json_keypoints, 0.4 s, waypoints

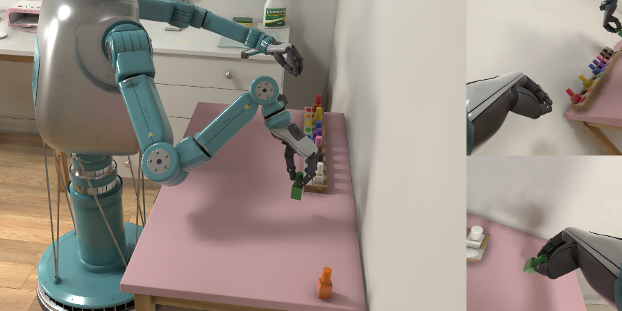R 423 -565 867, 0 -1 -100, 53 -85 1, 9, tips 15 34 124, 21 61 126, 4 55 125. L 709 47 863, 31 -64 -71, -31 64 -71, 0, tips 14 -43 124, 21 -53 125, 4 -49 125. Base. Camera -112 -1529 1560, 31 81 -51, 94 -34 3
{"right": {"points": [423.4, -564.6, 986.8, 415.3, -553.0, 866.7, 430.7, -578.0, 866.9], "thumb": [14.9, 33.7, 124.2], "index": [21.3, 60.6, 125.5], "middle": [4.0, 55.4, 125.0]}, "left": {"points": [671.7, 123.6, 948.2, 705.6, 53.7, 856.2, 711.8, 40.9, 870.3], "thumb": [14.1, -42.9, 123.6], "index": [21.1, -52.7, 125.0], "middle": [4.0, -49.5, 125.0]}, "base": [0.0, 0.0, 0.000]}

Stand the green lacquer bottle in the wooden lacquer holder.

{"right": {"points": [453.4, -504.5, 988.3, 447.6, -496.4, 868.3, 458.9, -512.9, 868.3], "thumb": [16.9, 47.6, 120.2], "index": [20.2, 47.9, 121.3], "middle": [4.0, 53.0, 124.0]}, "left": {"points": [671.7, 123.7, 948.2, 705.6, 53.7, 856.2, 711.8, 41.0, 870.4], "thumb": [13.2, -45.1, 122.7], "index": [20.6, -50.9, 124.3], "middle": [4.2, -48.8, 125.2]}, "base": [-0.1, -0.1, 0.000]}
